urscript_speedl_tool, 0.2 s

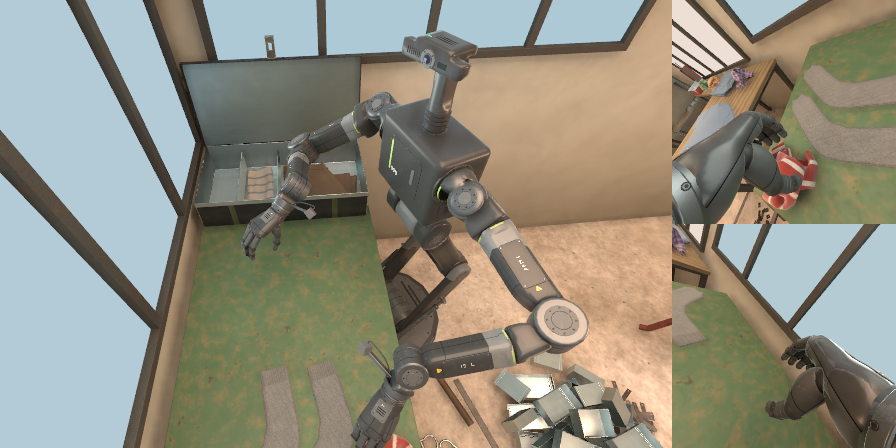R -223 900 641, -19 95 -26, -74 -31 -60, 68, tips 15 5 124, 21 88 125, 4 88 125, -13 89 122, -27 88 109. L 79 967 182, -1 100 1, 62 0 78, 62, tips 15 -8 124, 21 -85 125, 4 -85 125, -12 -86 121, -27 -88 109. Base. Camera 1933, 0 77 64, 100 0 0

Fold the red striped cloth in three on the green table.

speedl(in_tool([0.000, 0.000, 0.000, 0.00, 0.00, 0.00]), a=5) # right
rq_move(74) # right
set_thumb([0.000, 0.000, 0.000]) # right
set_index([0.000, 0.000, 0.000]) # right
set_middle([0.000, 0.000, 0.000]) # right
set_ring([0.000, 0.000, 0.000]) # right
set_little([0.000, 0.000, 0.000]) # right
speedl(in_tool([-0.009, -0.022, 0.001, 0.00, 0.00, -0.13]), a=5) # left
rq_move(111) # left
set_thumb([0.000, -0.030, 0.000]) # left
set_index([0.000, 0.031, 0.000]) # left
set_middle([0.000, 0.026, 0.000]) # left
set_ring([0.000, 0.022, 0.000]) # left
set_little([0.000, 0.030, 0.000]) # left
set_base([0.000, 0.000, 0.00])
